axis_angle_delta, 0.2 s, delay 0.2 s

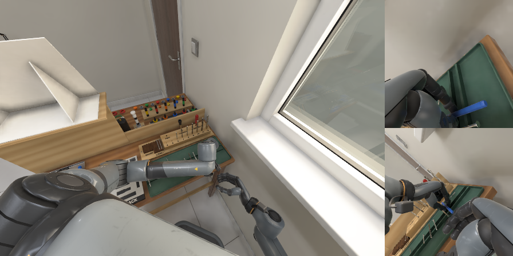R 364 -19 57, -9 98 -17, 99 6 -16, 30, tips 17 23 123, 26 70 125, 6 70 124, -15 70 121. L 524 83 30, 13 35 -93, -93 38 1, 0, tips 16 -37 123, 24 -54 125, 6 -44 68, -13 -40 60. Base. Head 20 48. Camera 124 27 665, 63 23 -74, 34 -94 0

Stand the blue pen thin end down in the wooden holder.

right position: 0.0 0.0 0.0; gripper: 3.1; thumb: 0.0 0.0 0.0; index: 0.0 0.0 0.0; middle: 0.0 0.0 0.0; ring: 0.0 0.0 0.0
left position: -0.9 4.3 3.9; rotation: -0.58 0.25 0.78 19.0; thumb: 0.2 -0.8 -0.2; index: -0.1 0.9 -0.3; middle: 0.0 0.0 -0.3; ring: 0.0 -0.1 -0.3
base: 0.0 0.0 0.0
